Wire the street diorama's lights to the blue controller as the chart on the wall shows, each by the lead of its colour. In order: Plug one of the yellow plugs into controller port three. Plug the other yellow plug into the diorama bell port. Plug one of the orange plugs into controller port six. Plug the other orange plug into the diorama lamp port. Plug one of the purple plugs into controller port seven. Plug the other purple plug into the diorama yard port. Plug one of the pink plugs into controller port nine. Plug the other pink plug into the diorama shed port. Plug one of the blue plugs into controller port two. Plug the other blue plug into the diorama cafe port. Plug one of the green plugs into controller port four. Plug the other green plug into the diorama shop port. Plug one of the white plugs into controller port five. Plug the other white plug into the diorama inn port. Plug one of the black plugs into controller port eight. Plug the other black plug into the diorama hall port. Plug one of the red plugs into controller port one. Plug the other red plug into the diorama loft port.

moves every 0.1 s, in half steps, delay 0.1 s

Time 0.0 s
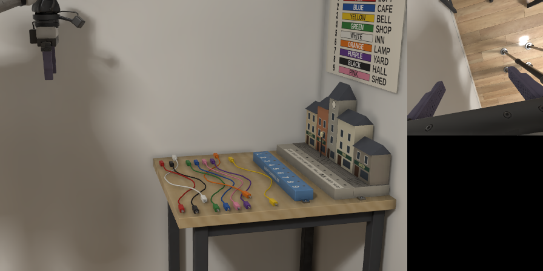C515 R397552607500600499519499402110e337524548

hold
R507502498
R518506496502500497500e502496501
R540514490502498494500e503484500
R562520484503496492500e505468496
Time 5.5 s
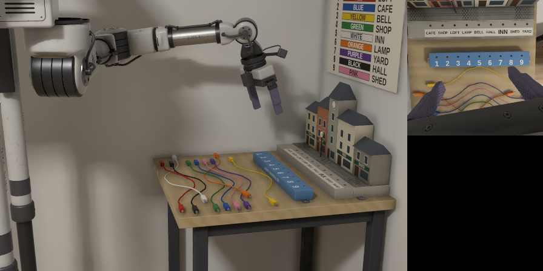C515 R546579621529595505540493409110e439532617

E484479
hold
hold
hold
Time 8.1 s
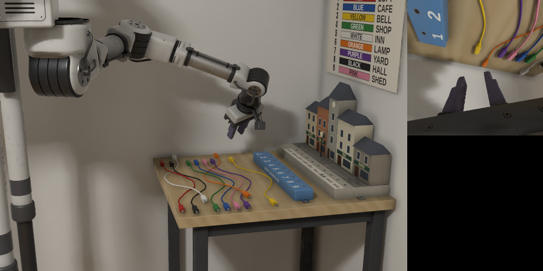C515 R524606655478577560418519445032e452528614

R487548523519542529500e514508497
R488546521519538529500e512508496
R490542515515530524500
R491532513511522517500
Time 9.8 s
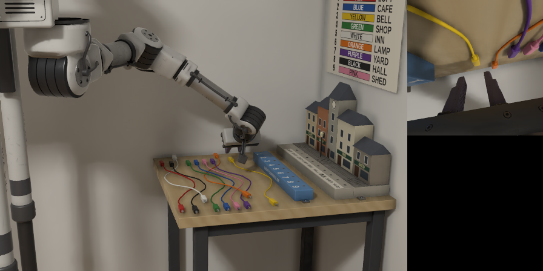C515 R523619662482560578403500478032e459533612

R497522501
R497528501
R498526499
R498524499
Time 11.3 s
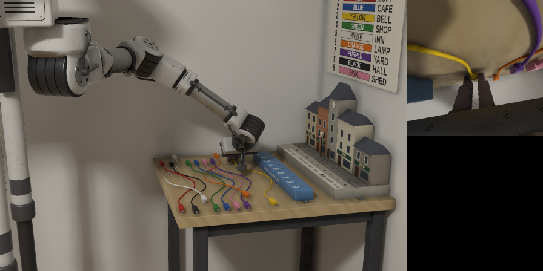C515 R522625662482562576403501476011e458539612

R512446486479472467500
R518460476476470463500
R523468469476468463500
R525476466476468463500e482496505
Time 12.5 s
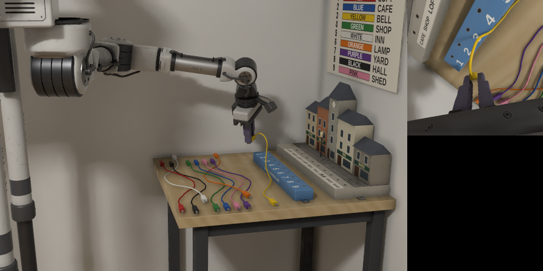C515 R536606643512595530458532415011e439539617

R531490470478470461500
R535496480478470461500
R540500490475470462500
R542506501475470462500
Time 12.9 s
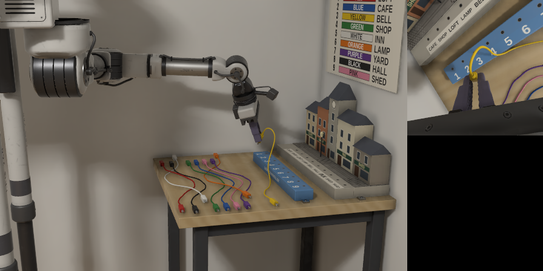C515 R542605636533592519488524404011e433546617

R541512510478470461500
R537522513480472465500
R534530510483478472500e496548488
R523536505491486485500
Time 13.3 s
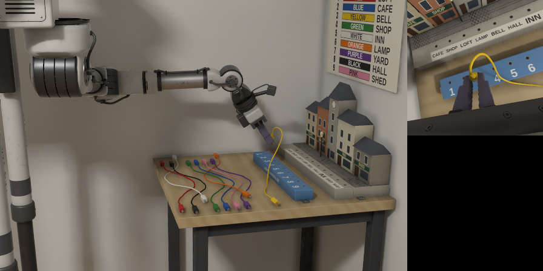C515 R551607638554583513514506401011e430559615

R508536503
R501522498
R500508500
R500502500500500500500
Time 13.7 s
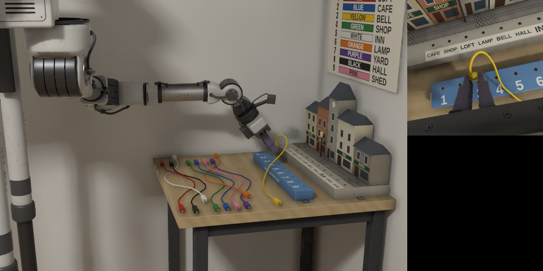C515 R554614638559580513521501402011e430565614

hold
hold
R497508498
R493516496
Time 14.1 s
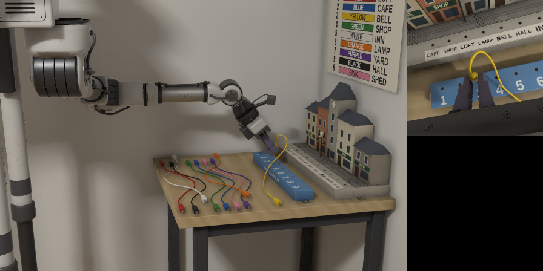C515 R554614638559580513521501402011e430565614

R495520497
R498520499
R500520500
R500522500
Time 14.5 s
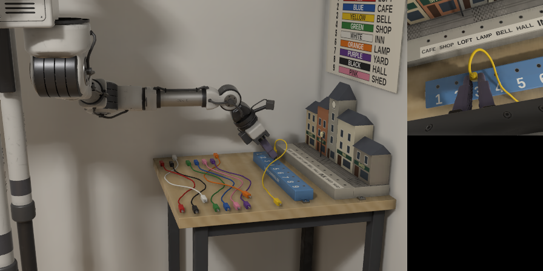C515 R553618638559579513521501402011e430567613

R500526500
R500530500
R500530500
hold
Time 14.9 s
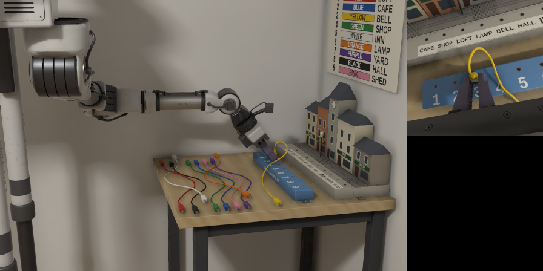C515 R553620638561578513521501402011e429569612

hold
R500512500
R500502500499500504510
R500500500
hold
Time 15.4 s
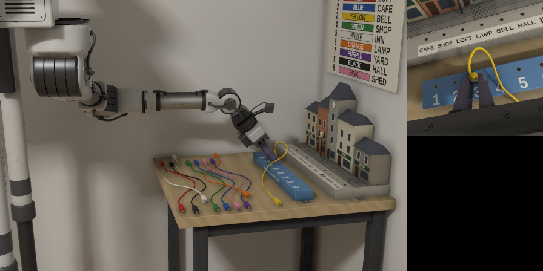C515 R553620638560579513521501402011e429569612

hold
R498496499e498490503
R483478496e481482507
R468458494497500501500
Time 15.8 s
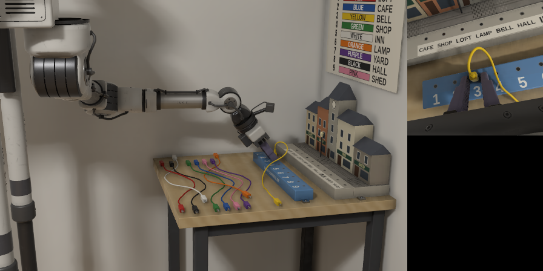C515 R553619637559580513521501402021e430568613

R458446487489492505500
R458446480480484513511
R465452463470476521500
R474460445463472524500e517460511
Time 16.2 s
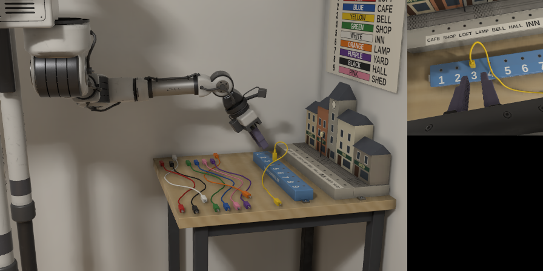C515 R544608634553584509529492405021e424563614

R487476432461470527500
R499488425461468527500
R504496421461468527500
R506498422459468526500e547494497
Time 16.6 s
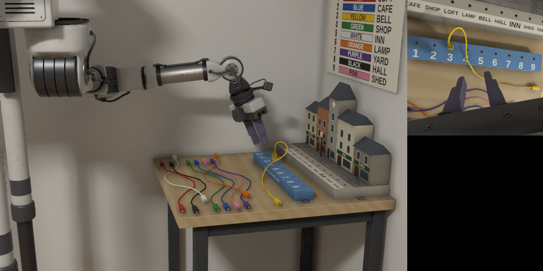C515 R542603619536593495553475419032e430557616

R506498425460470524500e545496496
R506498425460470524500e542502494
R506498425461468527500
R506498425461468527500
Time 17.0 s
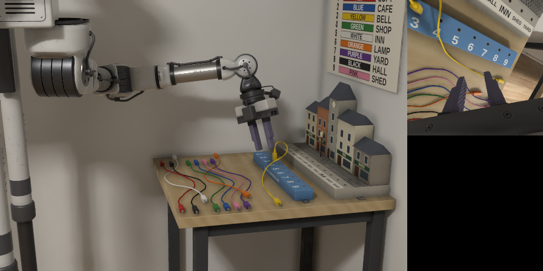C515 R543603603522594473575467443032e439556615

R508498426460470524500
R507498428460470524500
R508506429462468525500e522524488
R509516432462468525500
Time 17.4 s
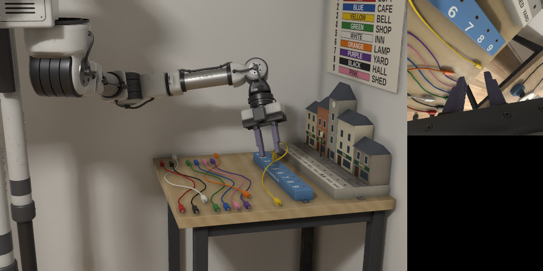C515 R544602587513586451591471472032e447561612

R508532441460470524500
R506546451460470524500
R505556460460468524500
R506558466463470524500
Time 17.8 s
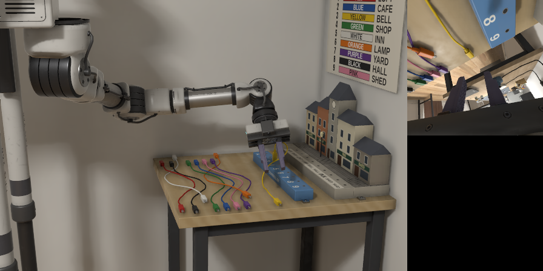C515 R546610575512571431599485501032e449570609

R505550474471476519500e497542479
R503538481481484511500
R501520491491492506500
hold
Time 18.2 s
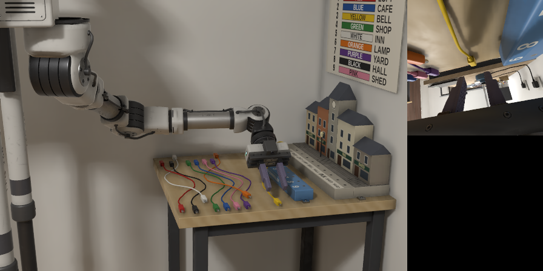C515 R547620569515559420598499519032e448580604

hold
hold
R502508501503498499487
R502518501
R500524500503496499500
